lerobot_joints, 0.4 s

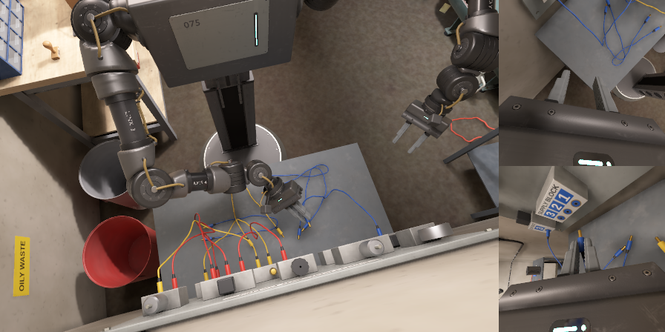R joints 61 5 -117 91 21 -52 124, 531 131 165, 70 55 -46, 15 -74 -66, 10. L joints 60 92 -77 117 -45 6 56, 403 464 264, 34 -39 -85, -84 -54 -9, 41. Torso joints 915. Base. Camera 649 -33 1078, -33 4 -94, 22 97 -4
{"right_j1.pos": 60.8, "right_j2.pos": 4.9, "right_j3.pos": -116.5, "right_j4.pos": 90.6, "right_j5.pos": 21.2, "right_j6.pos": -52.2, "right_j7.pos": 124.2, "right_grip.pos": 9, "left_j1.pos": 59.5, "left_j2.pos": 91.9, "left_j3.pos": -77.1, "left_j4.pos": 117.3, "left_j5.pos": -45.4, "left_j6.pos": 6.1, "left_j7.pos": 55.8, "left_grip.pos": 37, "t1.pos": 914.9, "forward.pos": 0.0, "left.pos": 0.0, "turn_left.pos": 0.0}

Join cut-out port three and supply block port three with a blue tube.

{"right_j1.pos": 54.8, "right_j2.pos": -7.8, "right_j3.pos": -103.9, "right_j4.pos": 73.4, "right_j5.pos": 7.8, "right_j6.pos": -56.8, "right_j7.pos": 124.3, "right_grip.pos": 1, "left_j1.pos": 58.1, "left_j2.pos": 105.4, "left_j3.pos": -89.7, "left_j4.pos": 116.2, "left_j5.pos": -22.7, "left_j6.pos": 24.9, "left_j7.pos": 26.9, "left_grip.pos": 92, "t1.pos": 914.3, "forward.pos": 0.0, "left.pos": 0.0, "turn_left.pos": 0.0}
